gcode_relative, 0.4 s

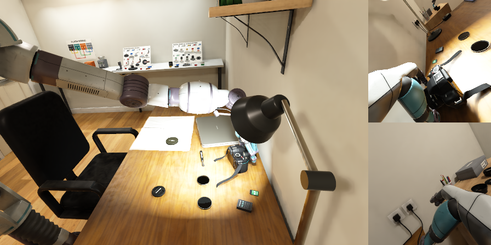R 460 -578 916, 88 32 -35, 39 -90 17, 119, tips 21 -14 152, 30 130 154, 6 130 155. L 903 203 790, 18 1 -98, -7 100 0, 53, tips 21 -7 154, 21 -108 155, 8 -54 93. Base. Camera 571 -462 1348, 7 88 -47, 99 -13 -9

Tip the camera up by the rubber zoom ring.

T2 G91 G1 X0.5 Y0.9 Z-1.2 A0.0 B0.0 C0.5 S46.0
T2 M100 (thumb) 0.7 -3.9 0.5
T2 M100 (index) 0.1 7.1 0.0
